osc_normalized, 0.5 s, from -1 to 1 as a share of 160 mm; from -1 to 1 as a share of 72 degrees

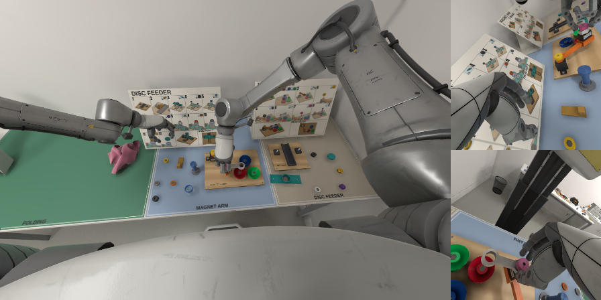R 420 -37 122, 1 0 -100, -97 25 0, 27, tips 15 29 134, 26 72 135, 7 72 135, -11 43 71. L 576 239 133, 0 -1 -100, -51 86 -1, 41, tips 14 -22 134, 25 -79 136, 7 -80 135, -11 -43 71. Base. Head -5 57. Camera 126 -4 691, 54 -5 -84, -9 -100 0

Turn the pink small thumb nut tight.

[0.000, 0.000, 0.000, 0.000, 0.000, 0.000, 0.66, 0.007, 0.030, 0.000, 0.000, -0.027, 0.000, 0.000, -0.030, 0.000, 0.000, 0.000, 0.000, 0.000, 0.000, 0.000, 0.000, 0.000, 0.000, 0.21, 0.000, 0.000, 0.000, 0.000, 0.000, 0.000, 0.000, 0.000, 0.000, 0.000, 0.000, 0.000, 0.000, 0.000, 0.000, 0.000, 0.000]
